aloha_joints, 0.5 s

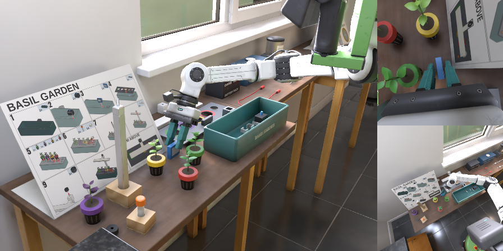R joints 55 70 -92 89 -87 67 -50, 836 53 44, 9 50 -86, 98 -18 -1, 27. Torso joints 346. Base. Camera 423 976 604, 33 -83 -44, -93 -38 2
[0.965, 1.224, -1.612, 1.555, -1.518, 1.169, -0.873, 0.29, 0.346, 0.000, 0.000, 0.000]

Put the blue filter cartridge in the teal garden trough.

[0.959, 1.225, -1.617, 1.554, -1.528, 1.163, -0.866, 0.00, 0.346, 0.000, 0.000, 0.000]
